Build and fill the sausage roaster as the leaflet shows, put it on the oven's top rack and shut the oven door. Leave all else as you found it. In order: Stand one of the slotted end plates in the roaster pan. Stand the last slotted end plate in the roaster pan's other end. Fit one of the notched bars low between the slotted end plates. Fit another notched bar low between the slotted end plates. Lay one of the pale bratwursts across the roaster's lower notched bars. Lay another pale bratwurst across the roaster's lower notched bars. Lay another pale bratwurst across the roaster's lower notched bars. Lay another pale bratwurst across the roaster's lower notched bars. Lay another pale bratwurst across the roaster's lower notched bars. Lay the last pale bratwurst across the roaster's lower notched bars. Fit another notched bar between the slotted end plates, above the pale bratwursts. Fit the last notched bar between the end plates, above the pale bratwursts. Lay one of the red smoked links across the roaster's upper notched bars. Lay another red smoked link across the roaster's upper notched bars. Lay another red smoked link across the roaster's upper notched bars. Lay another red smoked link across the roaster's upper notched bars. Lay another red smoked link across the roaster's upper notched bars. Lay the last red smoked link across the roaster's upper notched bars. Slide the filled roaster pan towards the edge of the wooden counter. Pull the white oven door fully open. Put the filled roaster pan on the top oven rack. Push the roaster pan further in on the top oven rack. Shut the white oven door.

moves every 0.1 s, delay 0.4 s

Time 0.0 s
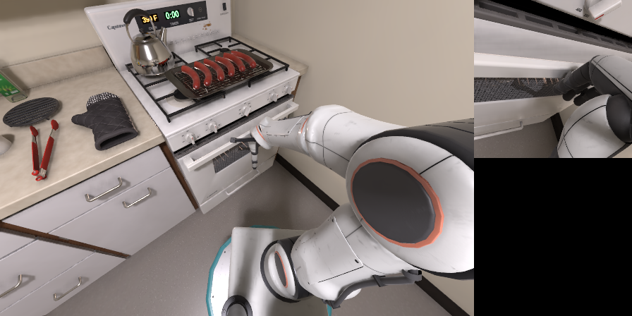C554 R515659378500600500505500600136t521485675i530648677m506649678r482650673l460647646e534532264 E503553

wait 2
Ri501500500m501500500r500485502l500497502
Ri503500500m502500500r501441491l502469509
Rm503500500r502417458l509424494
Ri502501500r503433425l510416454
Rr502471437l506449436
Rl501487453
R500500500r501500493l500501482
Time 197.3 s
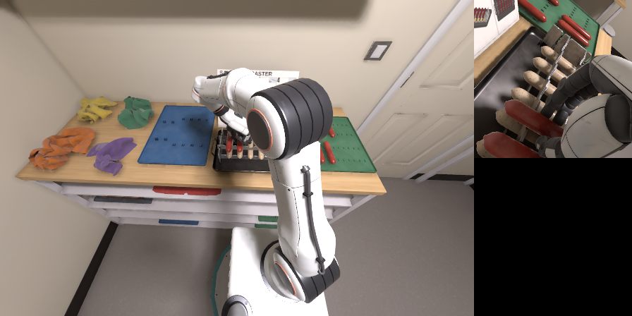C554 R498648388496600501600504495027t521543677i534591679m509592678r486560579l469560572e513544299 E503553

R543492513500500499500r500498508l500499505
R550497515l501500504
R551497514500500498500r500501505l501500502
R551497514r500500503l501500502
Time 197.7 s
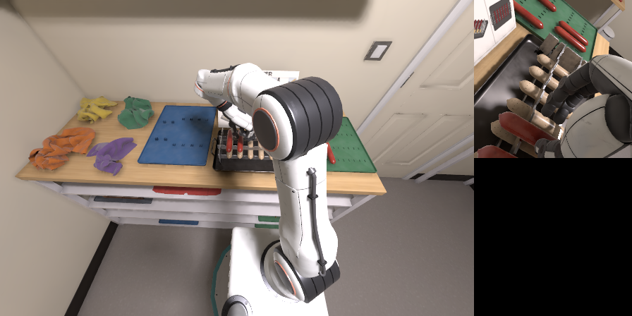C554 R505642390496600501600504495035t521539677i534595679m509595678r486558585l469557577e516542297 E503553

R549497515r500500503l500500502
R549497515501500498500l500500502
R549497514l500499502
R550498514501500498500
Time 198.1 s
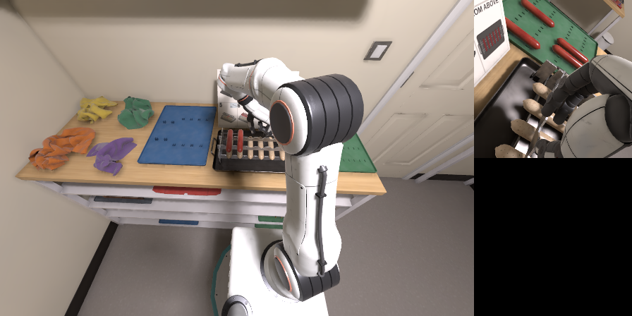C554 R527641396498600500600502496034t521539677i534595679m509595678r486557592l470556582e523542299 E503553

R550498514l501499501
R549499515501500498500
R550500515501500497500
R548503514
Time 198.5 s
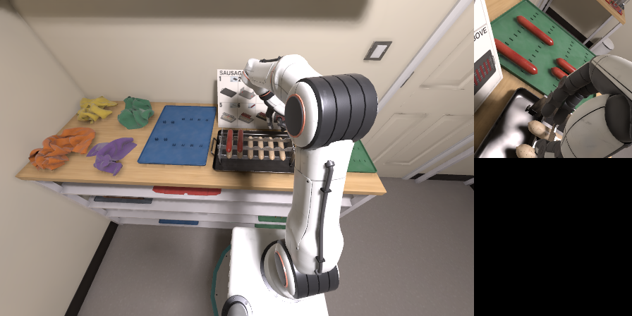C554 R552640404499600500600501496034t521539677i534595679m509595678r486557594l469556584e529543302 E503553

R548506515501500498500
R549509515501500498500
R548510514501500498500
R548511514501500498500
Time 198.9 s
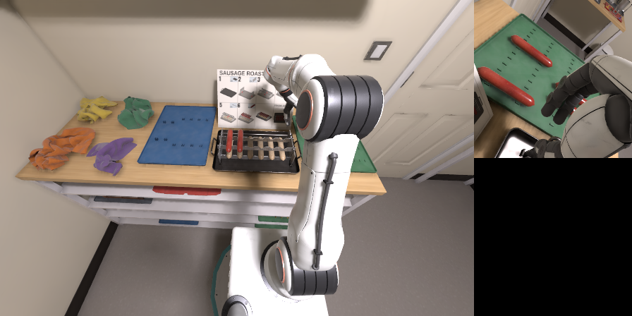C554 R571640410501600500600499496034t521539677i534595679m509595678r486557594l470555585e535546307 E503553

R548512515501500498500
R548512515501500498500
R547512515501500497500
R547512514
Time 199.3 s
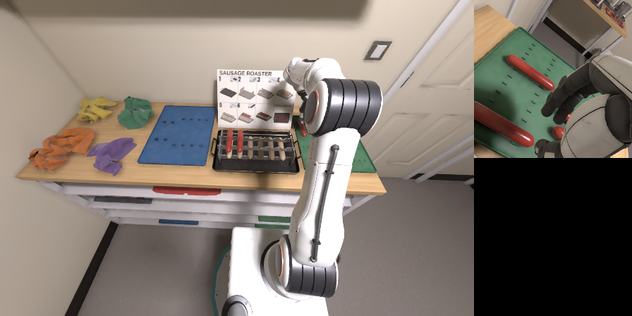C554 R595646417503600499600497496034t521539677i534595679m509595678r486557594l470555585e543552315 E503553

R545512514
R539509512502500498500
R531507510
R516504505
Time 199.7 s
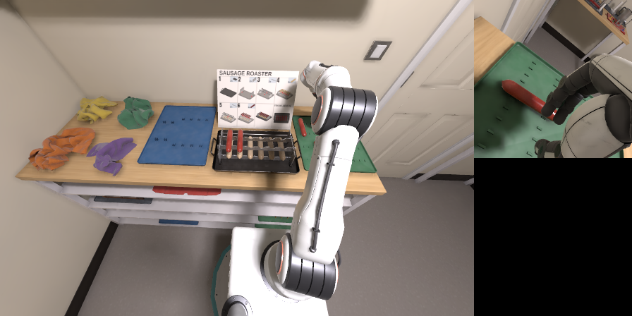C554 R614650423505600499600495496034t521539677i534595679m509595678r486557594l470555585e551561323 E503553

hold
hold
R499498500
hold
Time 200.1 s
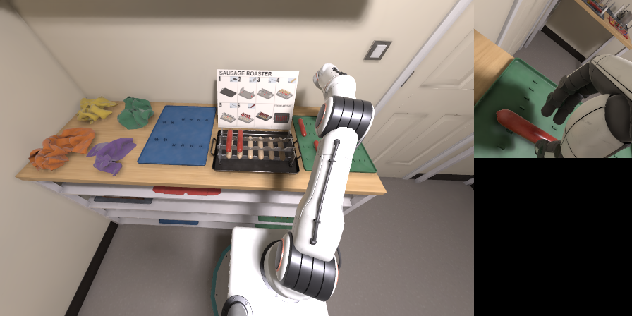C554 R627654427505600499600495496034t521539677i534595679m509595678r486557594l470555585e557569327 E503553

R499501499t500502500i500498499m500498500
R499511498500501499500t501504499i500496499m500499500r500500499l500500499
R499520498t500501500i500498500m500498500l500501500
R499524498t500503500i499498500
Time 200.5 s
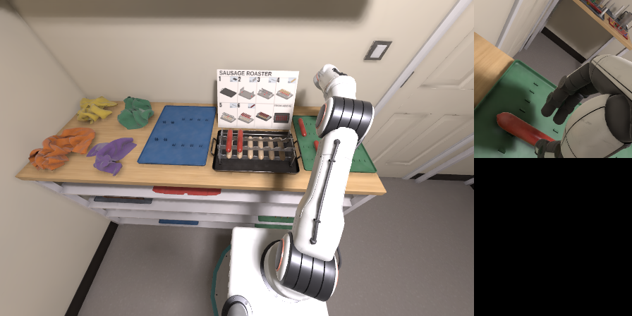C554 R627654427506600500600494496034t521539677i534595679m509595678r486557594l470555585e557569327 E503553

R500519499t500499500i500501500l500500501
R500510499
R500502499
hold
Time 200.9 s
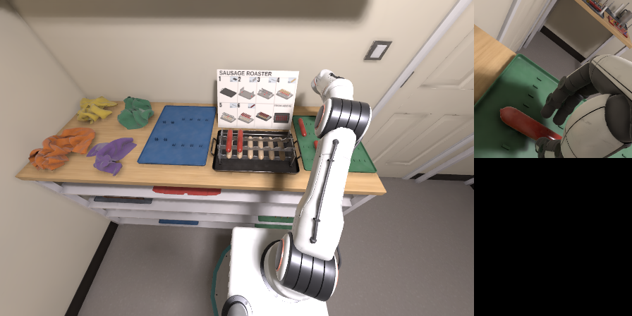C554 R627661427507600500600493495029t521541677i534592678m509592678r486557593l470556584e557571329 E503553

hold
Rt500503500i500496500m500495500
R500500500
R500500501i500495500m500495500
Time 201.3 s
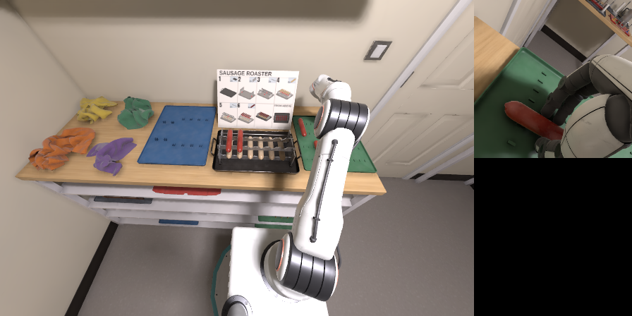C554 R627664427507600500600493495030t521541676i534593678m509592678r486557593l469555585e558572329 E503553

Rt500499500i500495500m500501500
R499500500i500495500m500501500
R499500501t501503499i499499499m500497499l501500499
Rt501509498i499498498m500494498r500501496l501500496
R499497500t502513497i499496498m500493498r500500496
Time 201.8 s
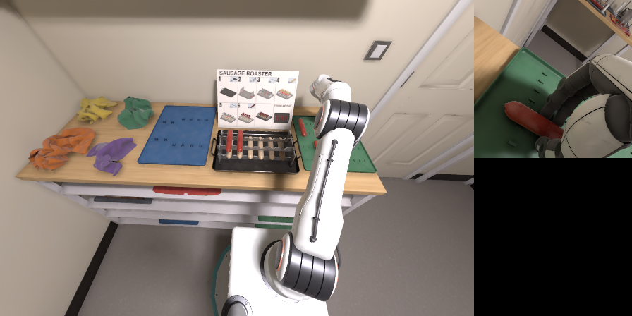C554 R627664427507600500600493495024t521543676i534588678m509588678r486557593l469555585e558572330 E503553

R499485498i499495499r500500496l501501496
R495471495t501510498r500500496l501501496
R480469489r500500496
R464476485500500501500r500501496l500501497
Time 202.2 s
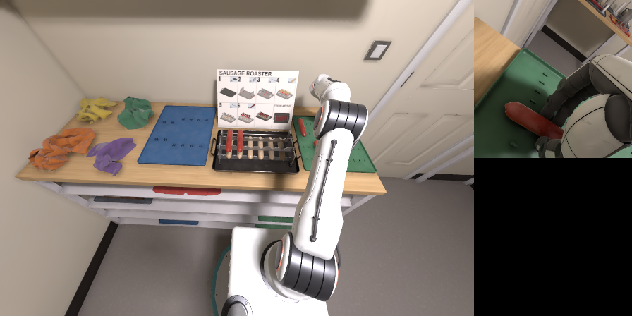C554 R627664428507600500600493495022t521544676i534587677m509587678r486558591l470556582e558573330 E503553

R454481483r499501496l500501497
R452484483499500501500
R450484482499500502500r500501496l500501497
R451484482
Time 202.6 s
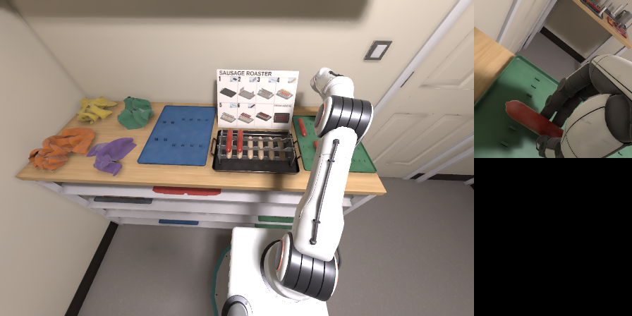C554 R618653424507600501600493495021t522544676i533587678m509587678r486558585l470557577e553563324 E503553

R451484481499500502500
R452486482499500503500t500510497r499502499l500501499
R451486482
R450487482
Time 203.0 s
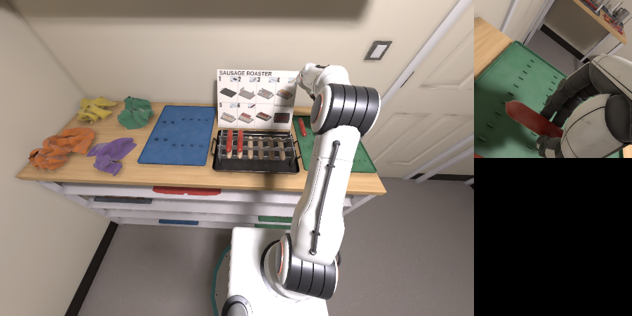C554 R600647418506600501600494495021t522544676i533587678m509587678r486559581l469558574e544552315 E503553

R450489482499500503500
R451493482
R451496482
R450499482499500502500
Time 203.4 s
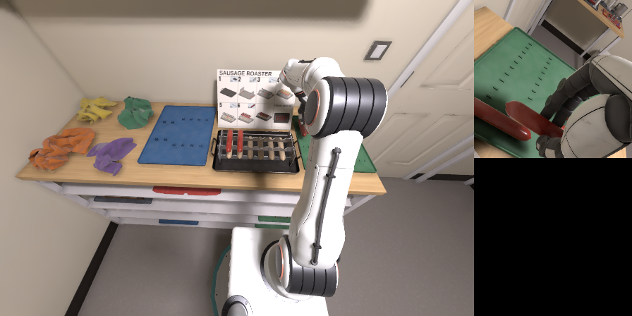C554 R576640409504600501600496495021t521544676i533587678m509587678r486560580l469559573e536545306 E503553

R450500482499500503500
R449501481
R450502481499500502500
R451502482499500503500
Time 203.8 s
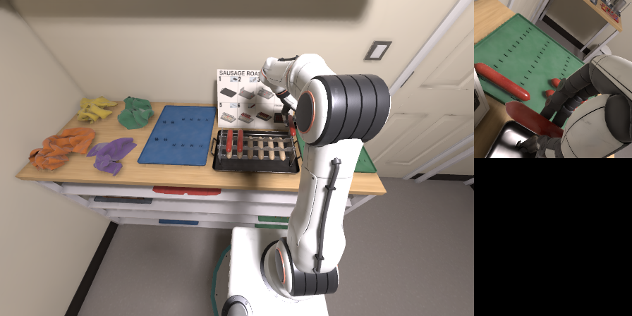C554 R554639402502600501600498495021t521544676i533587678m509587678r486560580l469559573e530542300 E503553

R450502482
R451503482499500503500
R459502484
R469501488
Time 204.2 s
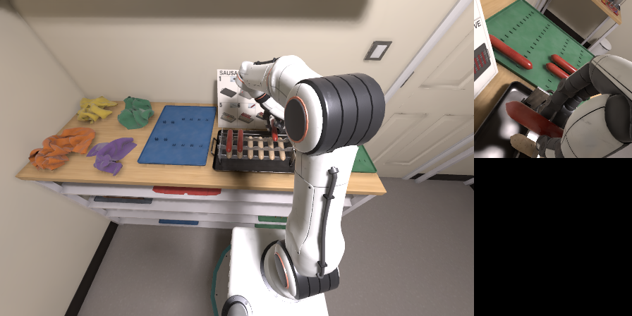C554 R534639395500600501600500495021t521544676i533587678m509587678r486560580l469559573e524540296 E503553

R482501493
hold
hold
hold
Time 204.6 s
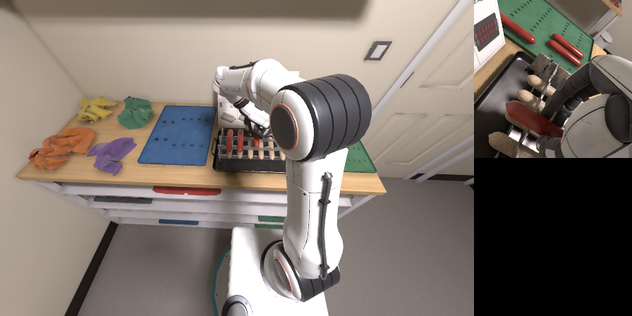C554 R514640388498600501600502495021t521544676i533587678m509587678r486560580l469559573e519540294 E503553

R502507498500500502500t499510498r500501499
R502515498
R501516498501500501500
R501512499
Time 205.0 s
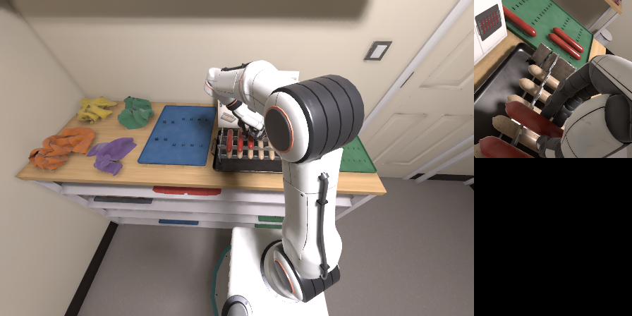C554 R511641387497600500600503495021t521544676i533587678m509587678r486560580l469559573e519540294 E503553

R501506499
hold
hold
Rt500507498i500497499m500496498
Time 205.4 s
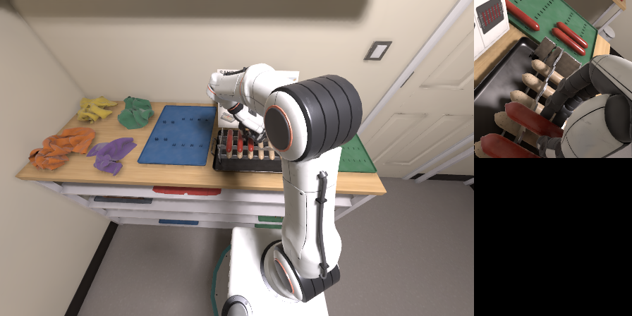C554 R511647387496600501600504495021t521544676i533587678m509587678r486561579l469559573e519541295 E503553

R501498499t500503499i500499499m500499499
Rt500499500i500501500m500501500
R501497499t500499500i500501500m500501500
Rt500498500i500502500m500501500
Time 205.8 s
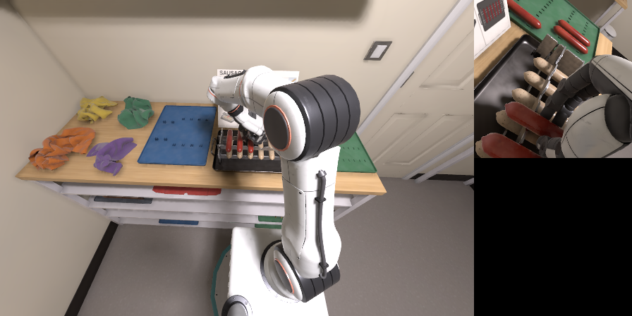C554 R511648387496600501600504495021t520544676i533587678m509587678r486561579l469559573e519541296 E503553

R502496499t500498500i500503500m500502500
R507487498t500496500i500505500m500506500r500499502l500499502
R516478498t501497500l500500504
R532483498i500503500m500503500r500497508l501497507
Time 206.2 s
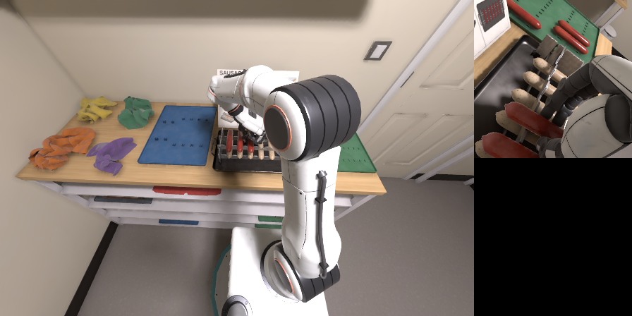C554 R511647387496600501600504495026t520542676i534589678m509589678r486561579l469559573e519541295 E503553

R547492498500500499500r500498506l502496506
R554497497l501498506
R553496497r500500503l501499503
R552497497r500500503l501500503
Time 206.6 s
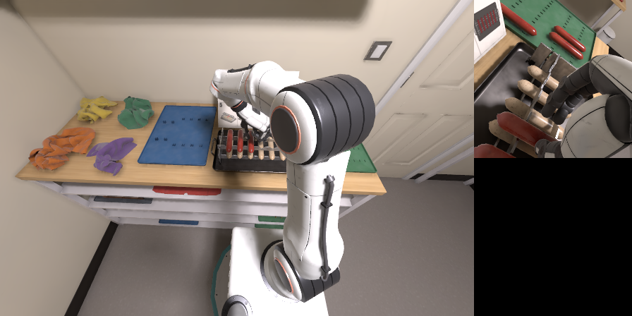C554 R519641387496600501600505495034t521538676i534594678m509595678r486559583l469558577e522539292 E503553

R552498497r500500503l501500502
R554498497500501498500r500500503l500500502
R553499497r500500503
R552502497500500498500
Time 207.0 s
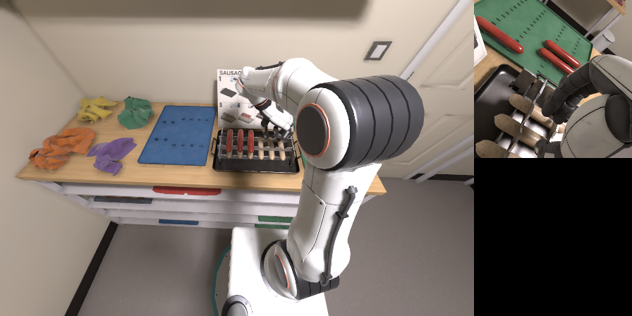C554 R542640386495600501600505496035t521538676i534594678m509595678r486558589l470555583e529536287 E503553

R552505497r500499502
R551509497
R551513498500500498500
R549515498
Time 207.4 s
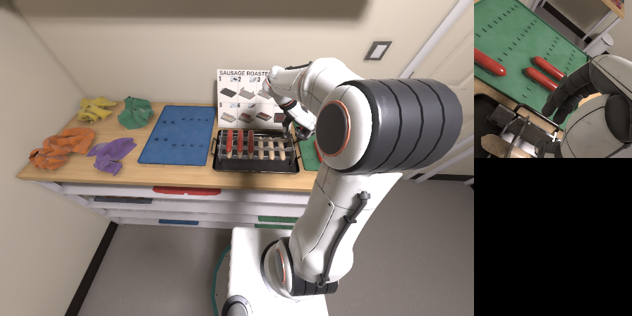C554 R565640385496600500600504495035t521538676i534594678m509595678r486558593l469555585e534535285 E503553

R550516498
R549516498501501498500
R547515498501501497500
R541513498
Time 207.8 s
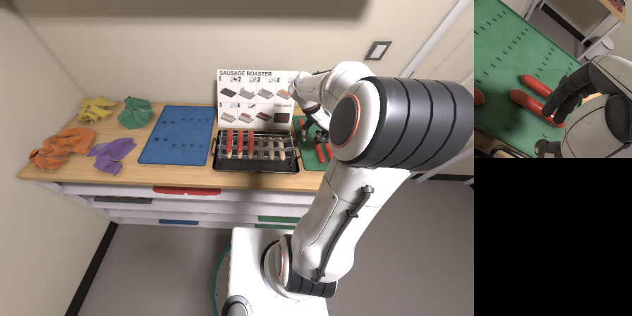C554 R587646384497600500600503496035t521538676i534594678m509595678r486557594l469555585e540537288 E503553

R532510498
R517505499
R505501499
hold
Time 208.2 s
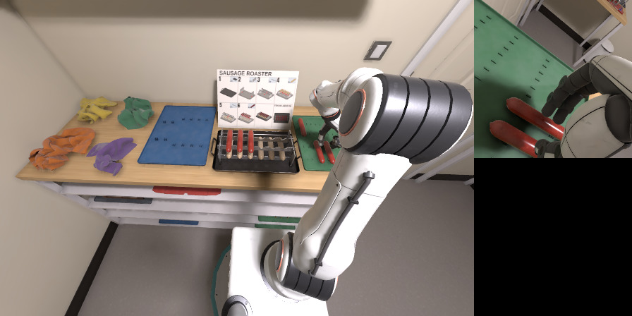C554 R608652383498600500600502495035t521538676i534594678m509595678r486557594l469555585e546539293 E503553

hold
hold
hold
R499500500
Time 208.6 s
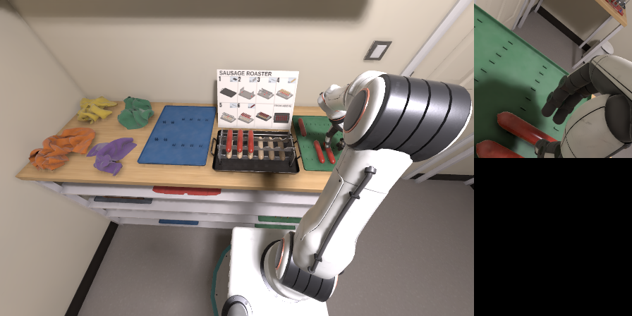C554 R612654383499600500600501495035t521538676i534594678m509595678r486557594l469555585e548540294 E503553

hold
hold
hold
R499510497500500502500m500499500
R499521496500499503500t501504499i500499500m500497499r500501498l501500499
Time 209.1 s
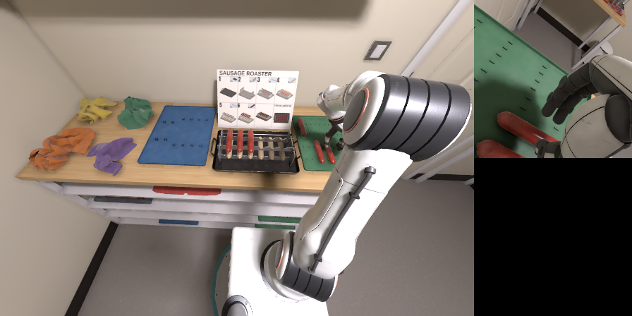C554 R612654383499600500600501495035t521538676i534594678m509595678r486557594l469555585e547540294 E503553

R500524497t500501500m500498500r500501500l501500500
R500519499t500502500m500499500
R499511499t500505499i500497499m500497499r500500498l500501498
Rt500499500i500501500m500499500r500499500l500501500
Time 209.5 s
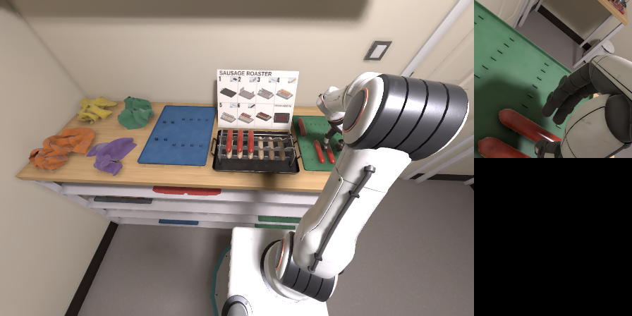C554 R612659383497600500600503495033t521539676i534594678m509593678r486557594l470555585e548541296 E503553

Rt500503500i500498500m500498500r500500499l500500499
Rt501506499i499497500m499496499r500500496l500500496
Rt501510498i499494499m499495498l501501496
Rt500496501i500501500m500502500r500500502l500500502
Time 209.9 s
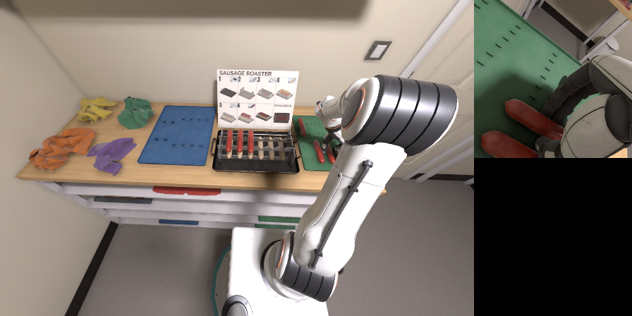C554 R612665382497600500600503496027t522543675i534592677m509591677r486557592l470556583e549542298 E503553

Rt500499500i501501500m500499500
R500499500t500504499i500499500m500497499r499501500l500500501
Rt501511497i499495499m500494498r500500496l501501496
R500499500r500500496
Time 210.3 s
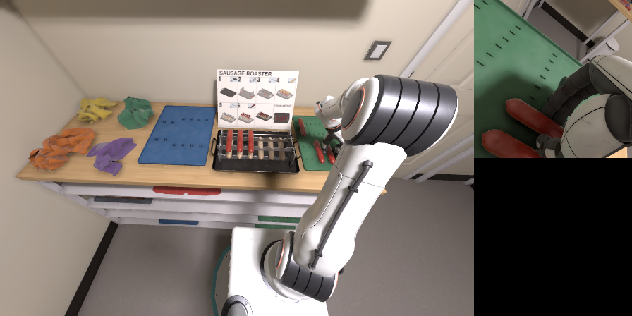C554 R612664382497600500600503496024t522545676i533590677m509590677r486557590l470556581e549542298 E503553

R500499500m500495498r500500496l501501497
R500499501t500508498i500496499r500501496l501501497
Rr500501496l500501497
R500499500r500501496l500501497
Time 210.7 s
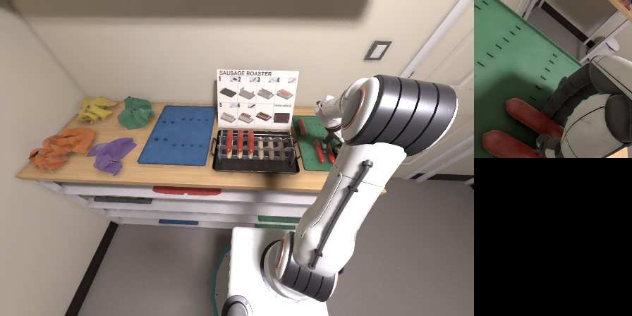C554 R612664383497600500600503496022t522546675i533590677m509589677r486557589l470557580e549542298 E503553

R499493499m500495499r499501496l500501497
R499480497
R492472497r499501497l500501497
R478472498
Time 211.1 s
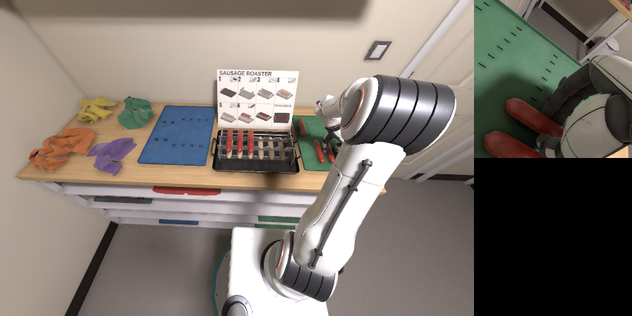C554 R612664383497600500600503496022t522546675i533590677m509589677r486558584l470558576e550542299 E503553

R465476500r500502498
R457479500
R455481501
R455482501
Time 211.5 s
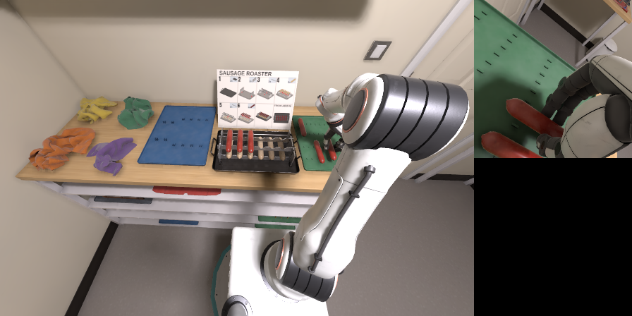C554 R607655383497600501600503496022t522546675i533590677m509589678r486559580l469560573e546539293 E503553

R455482501
R455483501
R454485502
R453489502
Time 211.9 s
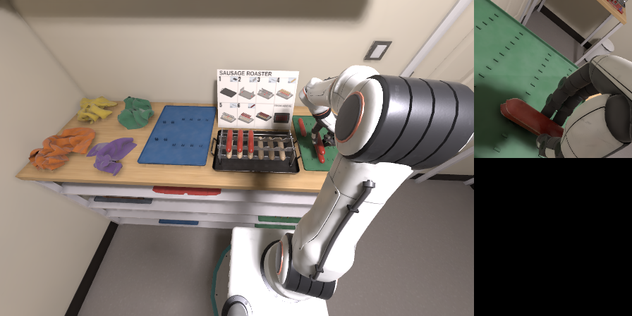C554 R588646383498600501600502496022t522546675i533590677m509589678r486560579l469560572e539536287 E503553

R451492502
R451496501
R451499501
R452501502
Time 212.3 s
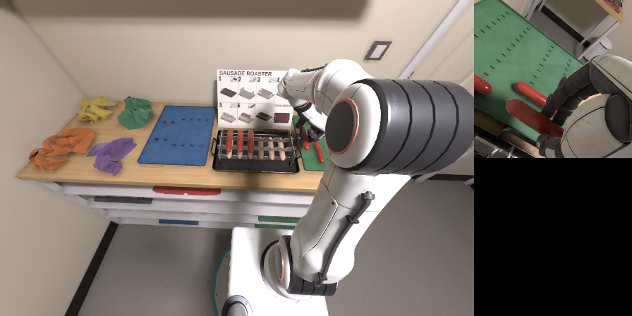C554 R565639385498600501600502495022t522546675i533589677m509589678r486560579l469560572e535535285 E503553

R452502502
R451503502
R456504501
R465503501
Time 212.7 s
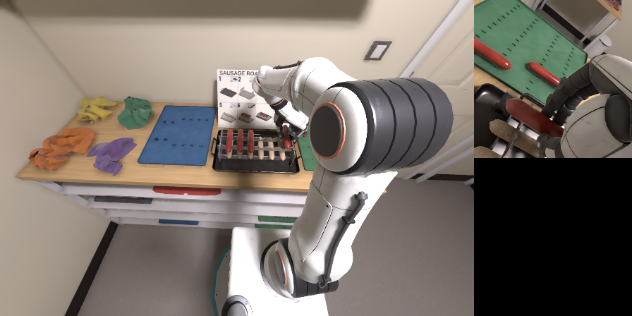C554 R546639385498600501600502495022t522546675i533589677m509589678r486560579l469560572e530536286 E503553

R477502501
R490501500
Rm499494498
hold
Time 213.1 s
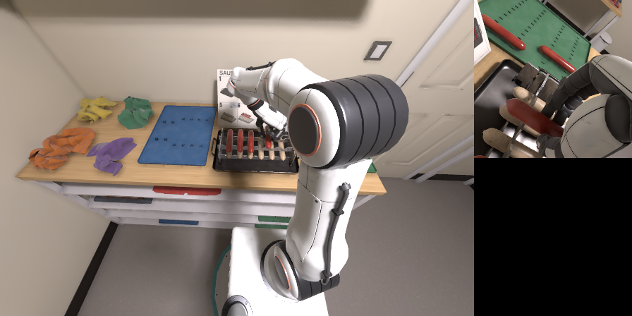C554 R526640386498600500600502496022t522546675i533589677m509589678r486560579l469560572e525538290 E503553

hold
hold
hold
R502499499
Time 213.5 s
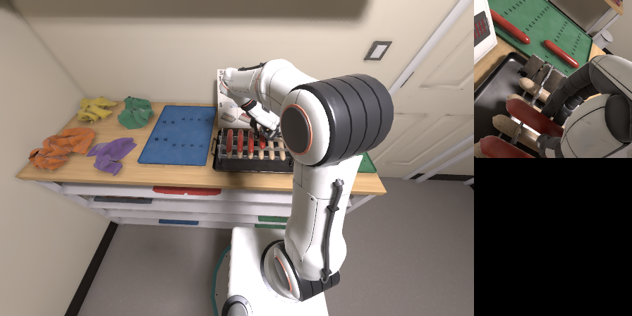C554 R524641386497600500600503496022t522546675i533589677m509588677r486560579l469560572e524538291 E503553

hold
hold
hold
R500507498500499500500
R500516498500498500500
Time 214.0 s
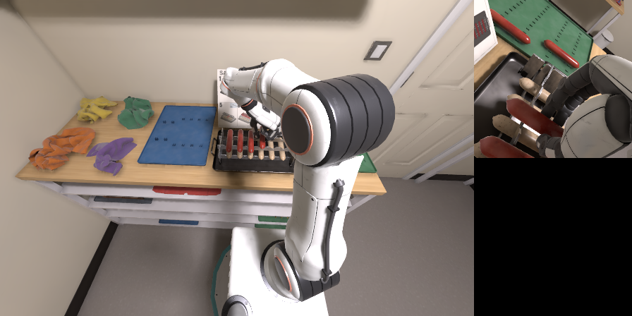C554 R524641386497600500600503496022t522546675i533589677m508588677r486560579l469560572e524538291 E503553

R500517498
R500513499
R501506499
hold
